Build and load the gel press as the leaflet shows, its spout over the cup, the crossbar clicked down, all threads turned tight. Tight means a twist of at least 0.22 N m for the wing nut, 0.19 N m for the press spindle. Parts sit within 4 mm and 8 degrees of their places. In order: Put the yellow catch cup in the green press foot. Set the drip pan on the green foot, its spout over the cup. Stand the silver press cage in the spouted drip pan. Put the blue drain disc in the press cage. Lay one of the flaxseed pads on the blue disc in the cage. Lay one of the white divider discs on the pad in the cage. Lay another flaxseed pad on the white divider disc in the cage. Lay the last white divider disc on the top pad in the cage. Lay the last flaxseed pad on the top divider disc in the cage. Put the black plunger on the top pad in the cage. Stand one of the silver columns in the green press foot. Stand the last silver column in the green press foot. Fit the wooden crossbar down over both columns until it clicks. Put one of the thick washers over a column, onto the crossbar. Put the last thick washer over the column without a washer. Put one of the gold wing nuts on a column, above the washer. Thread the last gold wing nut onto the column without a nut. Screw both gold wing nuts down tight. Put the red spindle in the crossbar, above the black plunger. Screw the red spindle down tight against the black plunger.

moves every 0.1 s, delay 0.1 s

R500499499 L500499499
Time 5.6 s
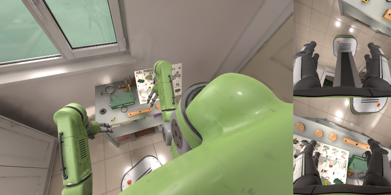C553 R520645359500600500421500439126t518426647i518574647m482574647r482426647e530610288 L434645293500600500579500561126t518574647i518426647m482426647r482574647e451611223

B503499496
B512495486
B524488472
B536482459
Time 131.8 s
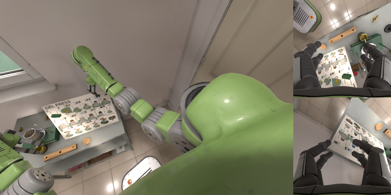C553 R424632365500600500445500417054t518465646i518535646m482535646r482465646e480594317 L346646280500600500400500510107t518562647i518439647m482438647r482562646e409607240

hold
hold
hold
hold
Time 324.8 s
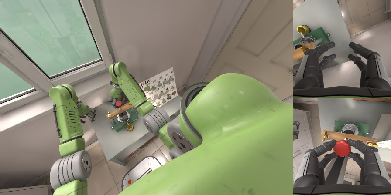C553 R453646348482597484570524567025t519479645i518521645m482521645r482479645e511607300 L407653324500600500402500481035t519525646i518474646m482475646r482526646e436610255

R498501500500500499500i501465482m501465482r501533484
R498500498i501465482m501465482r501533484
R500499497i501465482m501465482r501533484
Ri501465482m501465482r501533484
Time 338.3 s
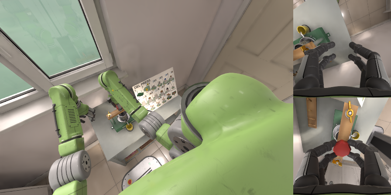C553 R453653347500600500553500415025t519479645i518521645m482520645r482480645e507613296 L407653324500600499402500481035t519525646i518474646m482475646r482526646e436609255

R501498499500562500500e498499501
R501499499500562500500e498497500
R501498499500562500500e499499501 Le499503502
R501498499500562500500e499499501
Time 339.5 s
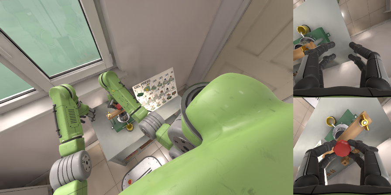C553 R453653347500600500407500537025t519479645i518521645m482520645r482480645e507613296 L407653324500600499402500481035t519525646i518474646m482475646r482526646e436609255

R501498499500562500500e500499501
R500498499501562500500
R500498499501562500500e498506502
R500498499500558500500
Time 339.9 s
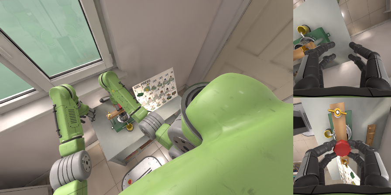C553 R453653347500600500479500598025t519479645i518521645m482520645r482480645e507614297 L407653324500600499402500481035t519525646i518474646m482475646r482526646e436609255

R500498499500537501500
R500498499500515500500
hold
Rt500522490i500469485m501470486r500531485
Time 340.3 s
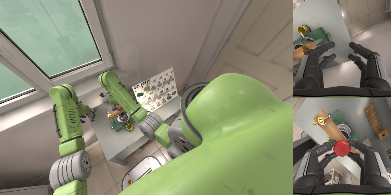C553 R453653347500600500502500600025t519479645i518520645m482520645r482480645e506615297 L407653324500600499402500481035t519525646i518474646m482475646r482526646e436609255

Rt500517493i500476490m500477491r500524490
R500498499500498500500t500506498i500491498m500492498r500509498
R500498499500497500500t500499500i500500501m500501500r500499500
R500499499500494500500t500499500i500501500
R500499499500490500500t499499500i500501500m500501500r500499500
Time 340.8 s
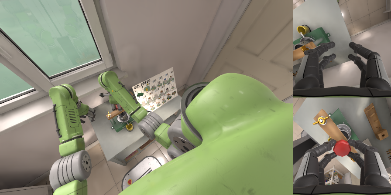C553 R453653347500600500498500600029t519477646i518522646m482522646r482477646e506615297 L407653324500600499402500481035t519525646i518474646m482475646r482526646e436609255

R501499498500479500500t499498499i500502499m500502499r500499499
R501499498500468500500t499496500i500503500m500504500r500497500
R501500499500455500500t500496500i500503499m500504500r500498499
R500500499500446500500t500498500
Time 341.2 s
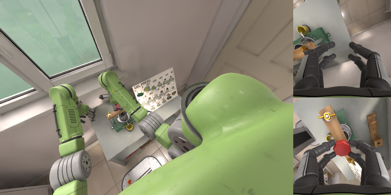C553 R453653347500600500465500594035t518474645i518525646m482525645r482475646e507613297 L407653324500600499402500481035t519525646i518474646m482475646r482526646e436609255

R501500499500441500500t500499500i500502500m500502500r500498500e502487498 Le499501501
R501499499500440500500t500499501i500503501m500502501r500497501
R501499499500440500500t500498501m500502501
R500500499500440500500m500502501r500498501
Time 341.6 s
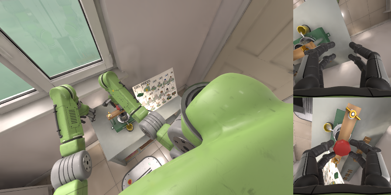C553 R453655347500600500404500528040t518472646i518528646m482528646r482472646e508610296 L407654324500600499402500481035t519525646i518474646m482475646r482526646e436611255

R500499499500439500500
R501499499500440500500
R501499499500440500500i500501500m500501500e500498500
R501499499500440500500e499502501
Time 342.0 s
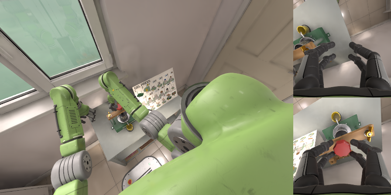C553 R453654347500600500411500455042t518471646i518529646m482529646r482471646e508607295 L407654324500600499402500481035t519525646i518474646m482475646r482526646e436611255

R500499499500439500500
R500499499500439500500e499499501
R501500499500440500500e499502501
R501499499500440500500e499502501
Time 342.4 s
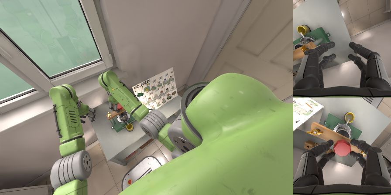C553 R453653347500600500476500403042t518471646i518529646m482529646r482471646e508606295 L407653324500600500402500481035t519525646i518474646m482475646r482526646e436610255

R500498499500440500500e499499501
R500499499500439500500e499500501
R500500499500439500500
R501499499501439500500e500500500 Le499499501
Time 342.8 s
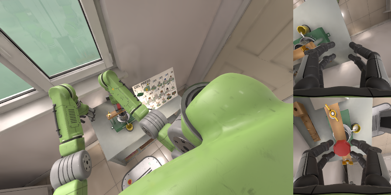C553 R453653347500600500558500418042t518471646i518529646m482529646r482471646e508605295 L407653324500600500402500481035t519525646i518474646m482475646r482526646e436610255

R501499499501440500500e500502500
R501500499500440500500e499501501
R501499499500440500500e499499501
R501499499500440500500e499502501 Le499499501
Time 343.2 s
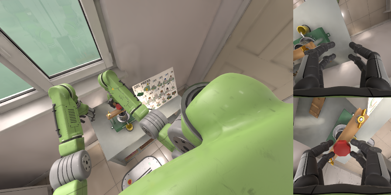C553 R453653347500600500599500490042t518471646i518529646m482529646r482471646e508605295 L407652324500600499402500481035t519525646i518474646m482475646r482526646e436609255

R500499499500439500500
R500500499500443500500
R501499499500463500500
R501499499500485500500
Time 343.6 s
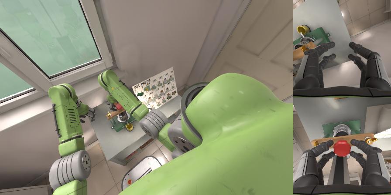C553 R453653347500600500574500568042t518471646i518529646m482529646r482471646e508603295 L407652324500600499402500481035t519525646i518474646m482475646r482526646e436609255

R501499499
hold
Rt500502500i500498500m500498500r500503500
R500499499500502500500t500508500i500492500m500492500r500508500
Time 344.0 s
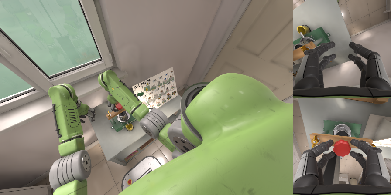C553 R453652347500600500572500569042t518471646i518529646m482529646r482471646e508603295 L407652324500600499402500481035t519525646i518474646m482475646r482526646e436609255

R500499499500503500500t500502500i500497500m500496500r500503500
R500499499500503500500t500511497i500484495m500483495r500516495
R501499499500504500500t500503500i500497500m500497500r500503500
R501499499500513500500t500500501i500502501m500501501r500499501
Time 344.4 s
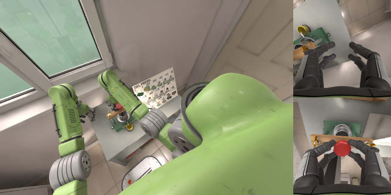C553 R453652347500600500575500566028t518478646i518522645m482522646r482478646e508603295 L407652324500600499402500481035t519525646i518474646m482475646r482526646e436609255

R501499499500525500500t500508498i500487497m500486496r500514496
R501500499500541500500t500520492i500472488m500470487r500530487
R501500499501554500500t500523490i500467485m500466484r500534484
R500499499501561500500t500523490i500467484m500467484r500534483
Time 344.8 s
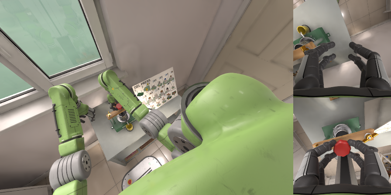C553 R453653347500600500598500519026t519479646i518520645m482520646r482479646e508606295 L407652324500600499402500481035t519525646i518474646m482475646r482526646e436609255

R500499499500562500500t500525488i500465481m500464481r500537480
R500499499500561501500
R500499499500561500500
R501499499500562500500e497507503 Le499499501
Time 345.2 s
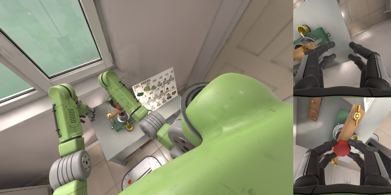C553 R453653347500600500570500429025t519480645i518520645m482520646r482479646e507611296 L407652324500600499402500481035t519525646i518474646m482475646r482526646e436609255

R501499499500562500500e498501502
R501499499501561500500e499498501
R501499499500561500500
R501499499500562500500e498501502
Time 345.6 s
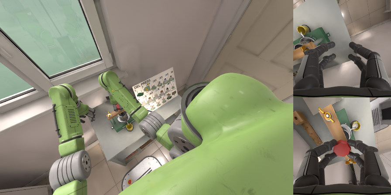C553 R453653347500600500491500400025t520480645i518520645m482520646r482479646e507613296 L407653324500600499402500481035t519525646i518474646m482475646r482526646e436609255

R501499499500562500500e498499502
R501499499500562500500e499498501
R501499499500562500500e499499501
R501499499500562500500
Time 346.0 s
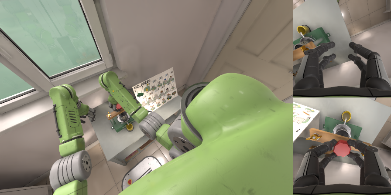C553 R453654347500600500418500443025t520480645i518520645m482520646r482479646e507613296 L407653324500600499402500481035t519525646i518474646m482475646r482526646e436610255

R501499499500561500500e497502502
R501499499500561500500e499498501 Le499500501
R501499499500562500500e498497501
R501499499500562500500e498500501
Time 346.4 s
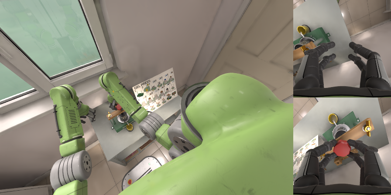C553 R453655347500600500404500527025t520480645i518520645m482520646r482479646e507614296 L407654324500600500402500481035t519525646i518474646m482475646r482526646e436610255

R501499499500562500500e498500501
R501499499500562500500e498499501
R501499499500562500500e498501501
R501499499500561501500
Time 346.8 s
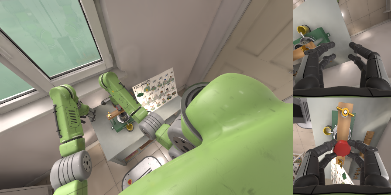C553 R453654347500600500449500586025t520480645i518520645m482520646r482479646e507614297 L407654324500600500402500481035t519525646i518474646m482475646r482526646e436610255

R501498499500558501500
R500498499500538500500
R500498499500515500500
hold
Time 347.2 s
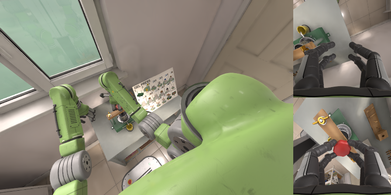C553 R453654347500600500502500600025t520480645i518520645m482520646r482479646e506617297 L407653324500600499402500481035t519525646i518474646m482475646r482526646e436610255

Rt498524489i501465482m501465481r501536481
Ri501465482m501465481r501536481
Rt499518492i501472487m501472487r501529486
Rt499517493i501473488m501473488r501528487
R500497499t499520491i501470485m501469485r501532484
Rt499523490i501466483m501466483r501535482
Rt499525489i501465482m501464481r501537481
Ri501465482m501465481r501537481
Rt499524489i501465482m501465481r501537481
Rt499513496i501481493m501481493r501520493
R500497499500498500500t500499500i500499500m500499500r500501500
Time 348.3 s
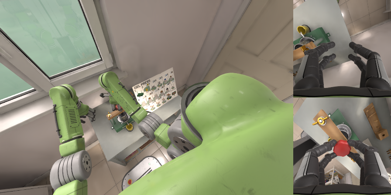C553 R453654347500600500501500600026t519479646i518521646m482520646r482479646e506617297 L407653324500600499402500481035t519525646i518474646m482475646r482526646e436610255

R500497499500496500500i500501500m500501500r500499500
R500498499500493500500t500499500i500501500m500501500r500499500
R500499498500485500500t500499499i500501499m500501499r500499499
R500499498500474500500t500498499i500502499m500502499r500499499
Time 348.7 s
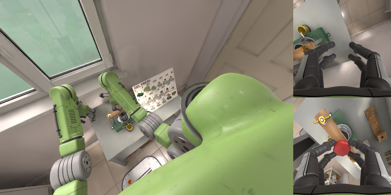C553 R453654347500600500490500600030t519477646i518523646m482523646r482476647e506616297 L407653324500600499402500481035t519525646i518474646m482475646r482526646e436610255

R501499499500461500500t500494500i500506500m500507500r500495500
R501499499500450500500i500506501m500508501r500494500
R501500499500443500500m500506501r500496500
R500500498500440500500t499499501m500502501
